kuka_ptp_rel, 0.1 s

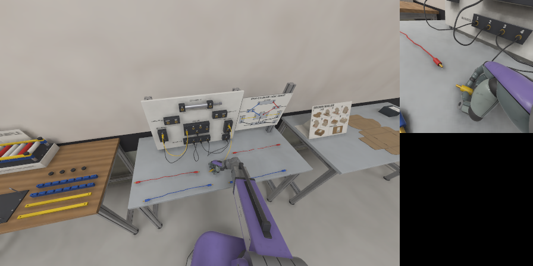R joints -7 62 102 52 -56 -56, 570 216 -4, -32 33 -89, 72 70 1, 0, tips 18 34 103, 19 59 104, 6 36 86, -8 32 78, -18 32 70. Torso joints 696. Base. Camera 36 189 920, 70 15 -70, 21 -98 0

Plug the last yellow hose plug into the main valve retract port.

SET_thumb({thumb_x 0.0, thumb_y 2.3, thumb_z -1.2})
SET_index({index_x 1.1, index_y -2.0, index_z -1.1})
